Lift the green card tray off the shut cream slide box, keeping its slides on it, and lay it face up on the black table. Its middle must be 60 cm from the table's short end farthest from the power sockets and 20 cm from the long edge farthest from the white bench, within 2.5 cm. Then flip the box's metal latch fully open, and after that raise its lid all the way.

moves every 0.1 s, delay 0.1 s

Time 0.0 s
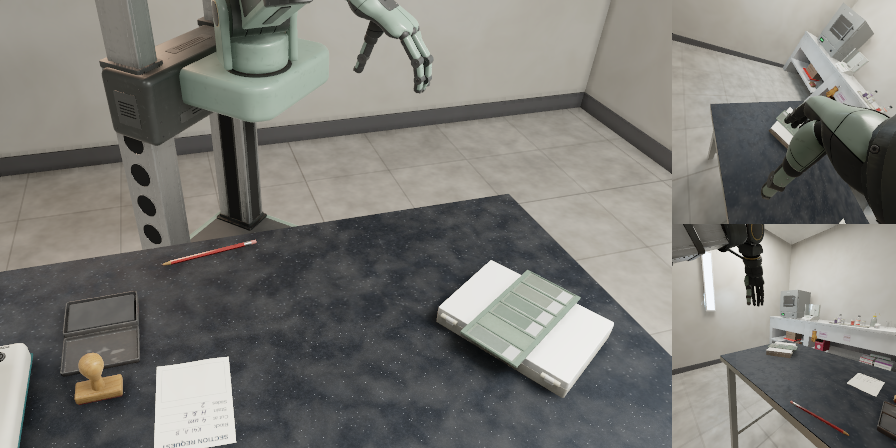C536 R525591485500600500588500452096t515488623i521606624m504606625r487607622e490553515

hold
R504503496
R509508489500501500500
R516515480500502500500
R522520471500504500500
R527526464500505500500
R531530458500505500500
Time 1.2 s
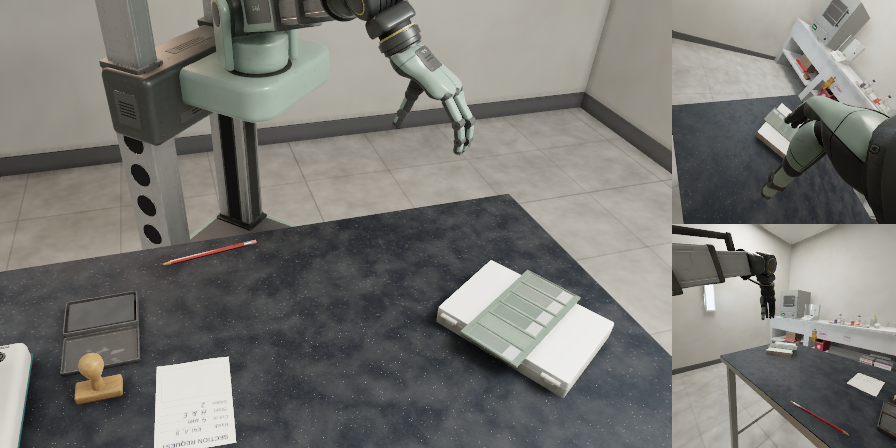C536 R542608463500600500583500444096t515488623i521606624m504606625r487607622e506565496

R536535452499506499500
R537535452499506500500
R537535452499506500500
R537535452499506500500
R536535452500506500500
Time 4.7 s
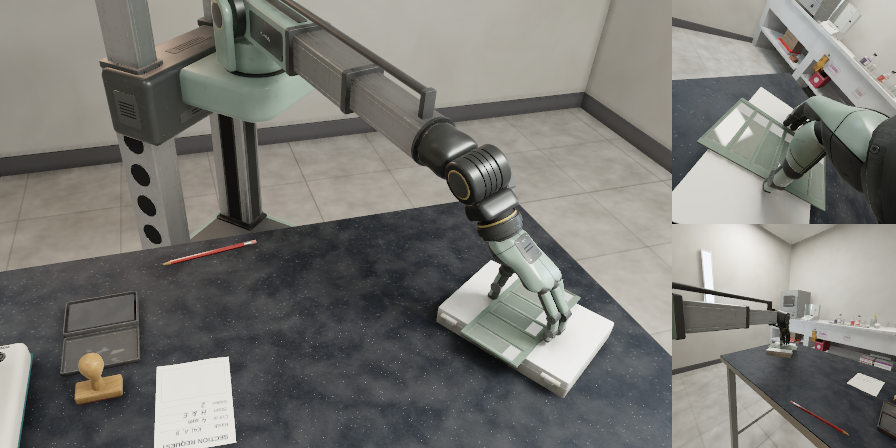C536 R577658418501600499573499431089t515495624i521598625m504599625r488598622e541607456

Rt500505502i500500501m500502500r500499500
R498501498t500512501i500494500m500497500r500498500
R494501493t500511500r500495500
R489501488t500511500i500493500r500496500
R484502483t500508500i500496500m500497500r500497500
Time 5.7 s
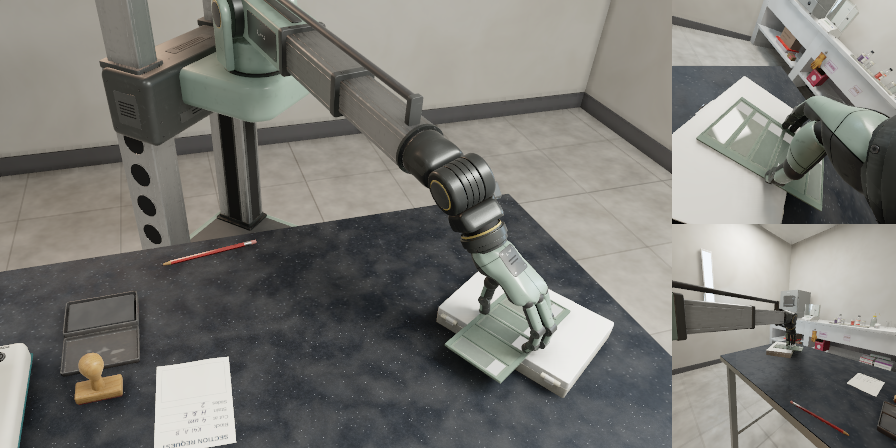C536 R570657410501600499573499431075t516503625i521593625m504595625r488590622e535606449

hold
hold
hold
R499502499
hold
R500501499
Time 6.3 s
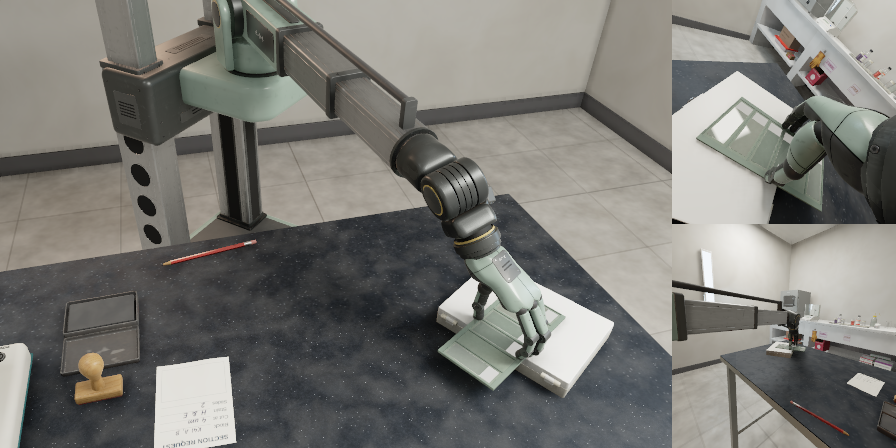C536 R567657407501600499573499431075t517503625i521593625m504595625r488590622e532606446

R500499499t499503501i499500501m500501501r500504500
R500497500t499492500i499504501m500507501r500511501
R500495500t499485498i500512499m500510500r500516500
R500495500t499483497i500510499m500510499
R497496497501500499500i500508498r500507499
R494498493503500497500t500496499i500503499
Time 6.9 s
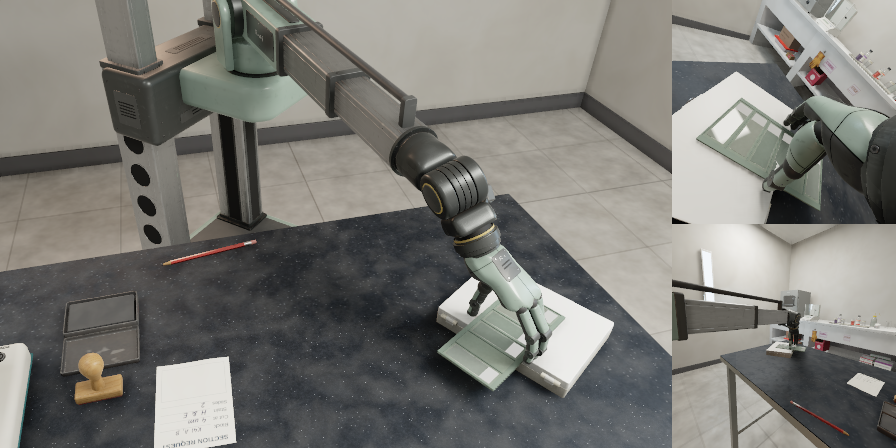C536 R566656407501600499573499431096t516491624i521603625m504604625r488605622e532605446

R490500489504500496500
R488500487505500495500
R488501488505500496500
R490500490504500496500
hold
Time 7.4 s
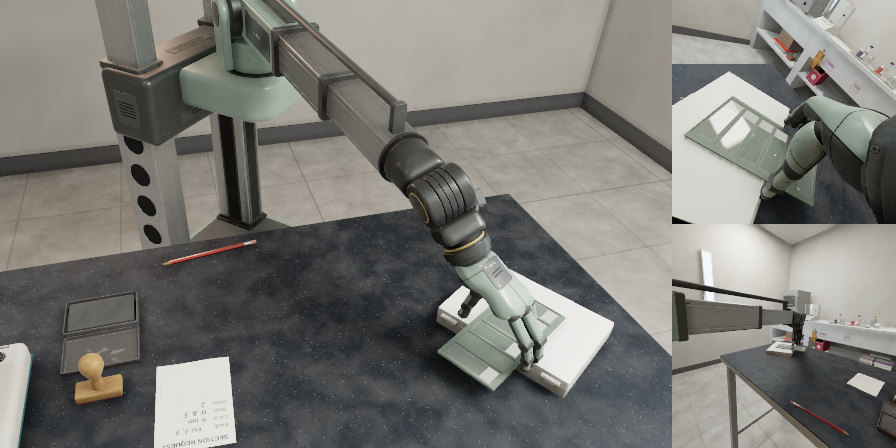C536 R563656403506600504573499431096t515487623i521603625m504606625r488607622e527605440

R497500496
hold
hold
hold
hold
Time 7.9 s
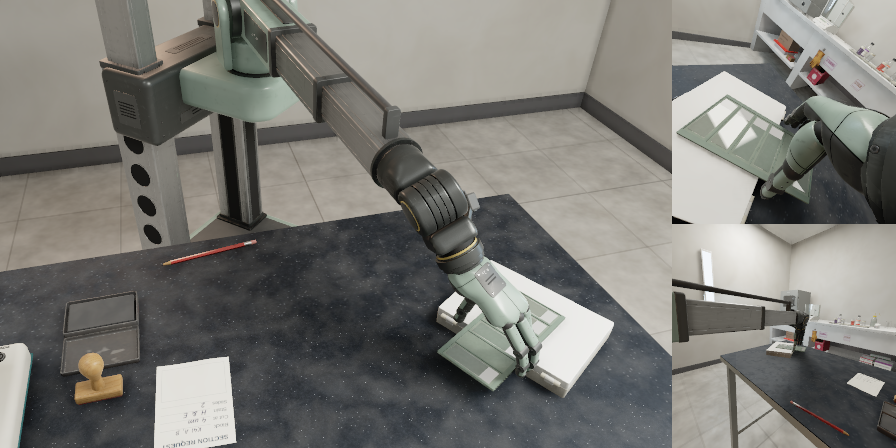C536 R562657402508599507573499431096t515487623i521603625m504606625r488607622e525606438

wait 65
R501501501501502500500
R502504502501503500500
R502507502501503500500
R501508501
R500508500
R500507500
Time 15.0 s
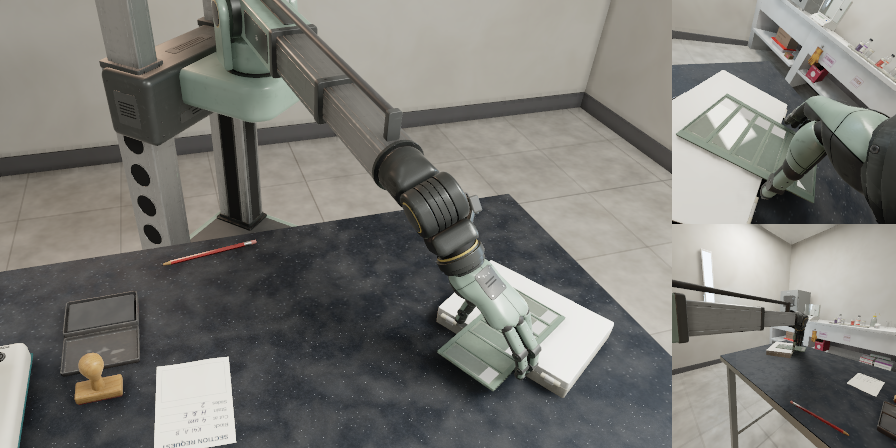C536 R562658402508599507571499429096t516487623i521604625m504606625r488607622e526607438

R500505500
hold
hold
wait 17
Rt500503501i500499500m500499500
Rt499510502i500496501m500495501r500496500
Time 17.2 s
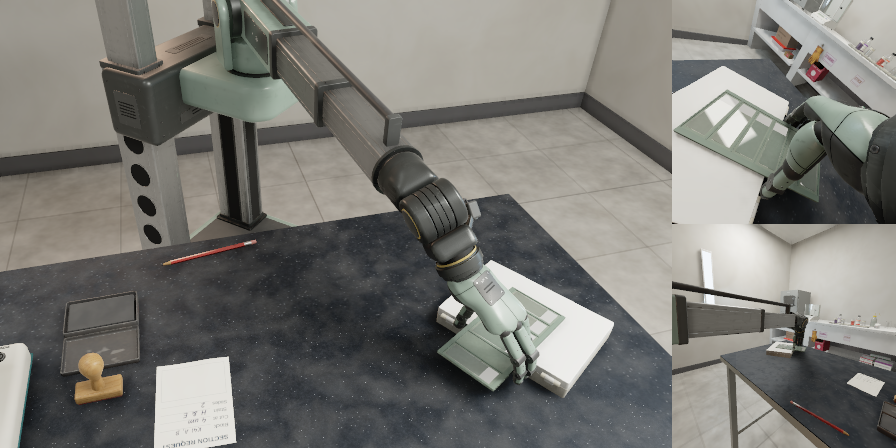C536 R562660402508599507571499429096t516487623i521604625m504606625r488607622e526609438

Rt500510502i500495501m500492501r500493500
Rt500504501i500503499m500489500r500490500
Rm500489500r500489500
Rt500510502i500499500m500502500r500498500
Rt500523503i500493502m500501500r500499500
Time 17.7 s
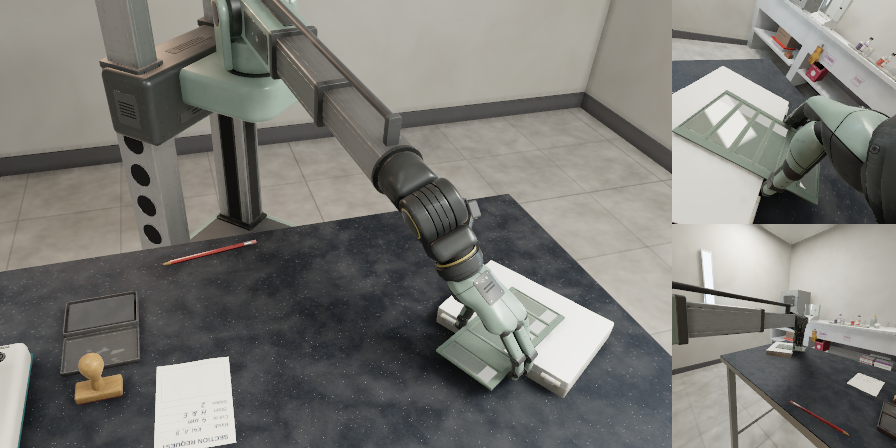C536 R562660402508599507571499429095t515490623i521602626m504598625r488598621e526609438

Rt500534503i500488503m500499501r500502500
Rt500533502m500494500r500496501
Rt500530501i500486503m500492500r500494501
Ri499484503m500491500
Rr501494501
Rr501494501
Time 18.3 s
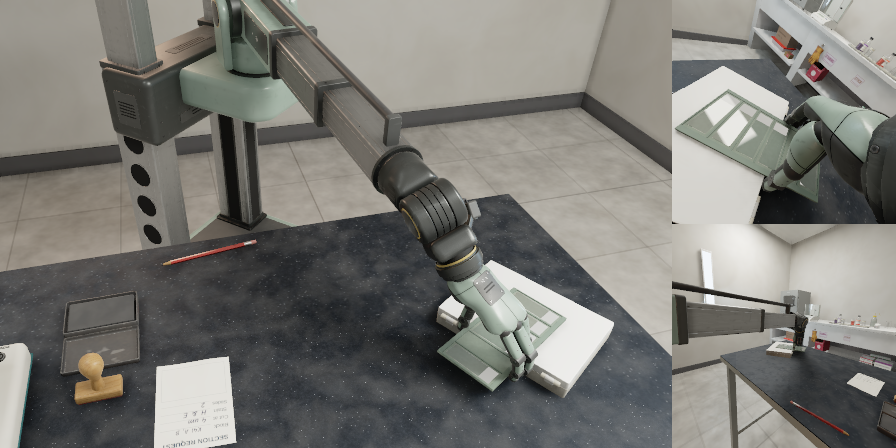C536 R562660402508599507571499429091t515495624i520601626m504600626r487600621e526609438

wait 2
R501498500
R501496500
R500493500
R500491501
R500488501
R500487501
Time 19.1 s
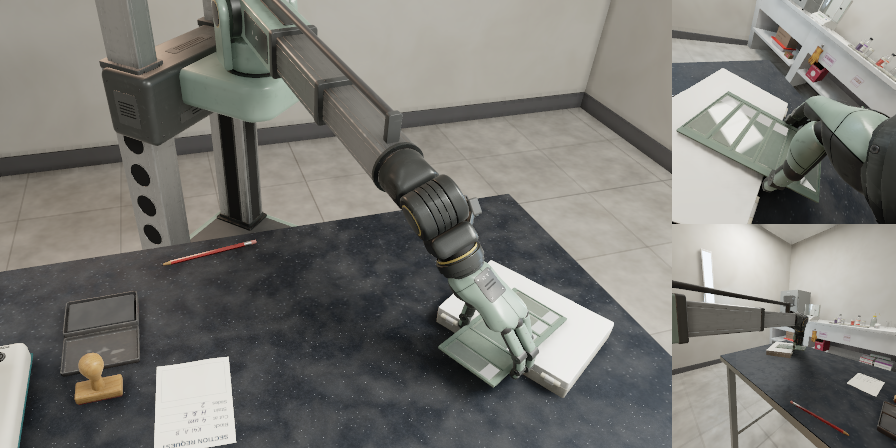C536 R562659402508599507571499429091t515495624i520601626m504600625r488600621e526608438

R500486500
R500487500
R500490500
hold
Rt499528501i500485503m501492500r500494501
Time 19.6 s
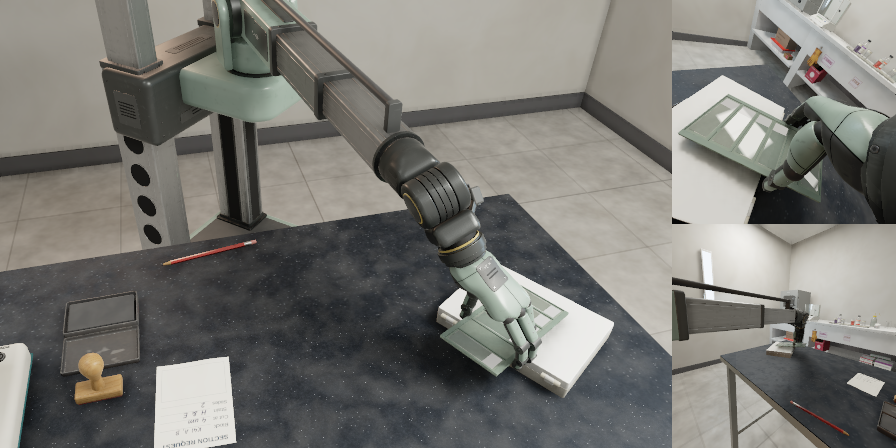C536 R562654402508599507571499429091t515495624i520601626m504600625r488600621e526604438

hold
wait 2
R493499502500501500500
R484499505500503500500
R470499508500505500500
R459498512500506500500
